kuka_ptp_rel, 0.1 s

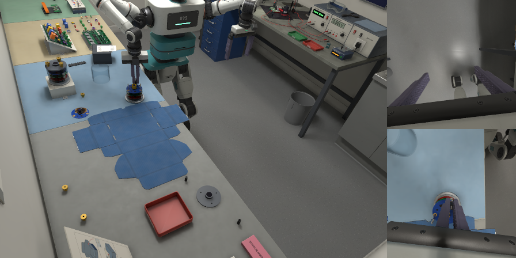R joints -5 127 -6 129 -65 60 47, 319 -366 85, 0 0 -100, 28 96 0, 9. L joints 122 29 -104 82 -63 97 -129, 490 155 235, 0 0 -100, 0 -100 0, 128. Torso joints 299. Base. Camera 1523 -828 948, -59 44 -68, 50 86 11

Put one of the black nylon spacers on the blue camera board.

R: PTP_REL {A1 -0.10, A2 -0.05, A3 -0.11, A4 0.03, A5 -0.17, A6 -0.15, A7 0.04}
R: GRIP(24.3)
